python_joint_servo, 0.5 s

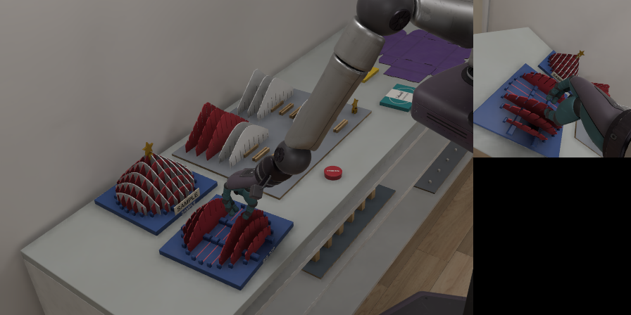R joints -87 68 -12 85 92 -24 -41, 270 553 112, 10 5 -99, 88 47 11, 17, tips 15 31 124, 24 63 126, 7 62 125, -10 40 66, -21 40 60. Torso joints 868. Base. Camera -657 1034 997, 73 -38 -57, -51 -86 -7
arm.servo_j([-1.518, 1.189, -0.207, 1.491, 1.606, -0.426, -0.715])
arm.gripper.move(0.017)
arm.move_thumb(0.015, 0.031, 0.124)
arm.move_index(0.024, 0.063, 0.126)
arm.move_middle(0.007, 0.062, 0.125)
arm.move_ring(-0.010, 0.040, 0.066)
arm.move_little(-0.021, 0.040, 0.060)
torso.move(0.868)
base.move(0.000, 0.000, 0.000)

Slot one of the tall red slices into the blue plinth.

arm.servo_j([-1.414, 1.051, -0.279, 1.606, 1.468, -0.321, -0.679])
arm.gripper.move(0.018)
arm.move_thumb(0.015, 0.030, 0.125)
